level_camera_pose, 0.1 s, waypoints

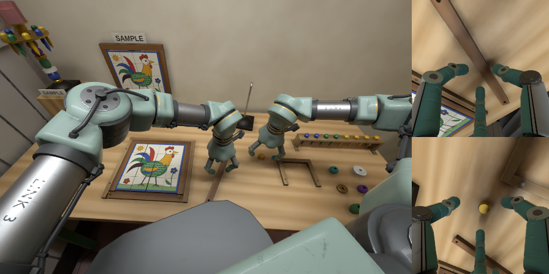R 233 528 417, 3 98 17, -22 18 -96, 77, tips 0 -46 147, 40 23 147, -41 23 147. L 50 529 340, 0 100 0, 92 0 -38, 46, tips 0 31 147, 27 -16 147, -27 -15 147. Base. Head -21 47. Camera 577, 0 73 68, 100 0 0
R558632354503598517478518404077t500500500i500500500m500500500 L512632335500600500592500462046t500500500i500500500m500500500 B500500500 E500500

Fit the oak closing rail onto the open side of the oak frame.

R558632354503598517478517404077i501500500m500501500 L512639335501600500593499463046 E502500
